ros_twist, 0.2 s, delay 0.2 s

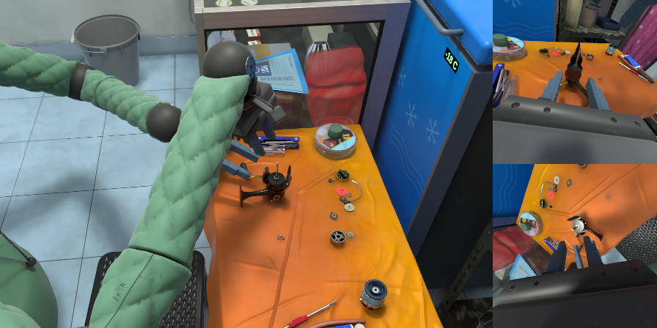R 858 17 690, 33 10 -94, -58 -76 -28, 33. L 831 57 584, 85 -43 -31, -45 -89 0, 46. Camera 752 -666 1336, 7 69 -72, 99 -10 0

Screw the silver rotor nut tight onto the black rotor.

right_twist: {linear: {x: -0.034, y: -0.011, z: 0.036}, angular: {x: 0.11, y: -0.31, z: 0.04}}
right_gripper: {position: 0.033}
left_twist: {linear: {x: -0.103, y: 0.049, z: 0.086}, angular: {x: 0.25, y: 0.46, z: 0.01}}
left_gripper: {position: 0.046}
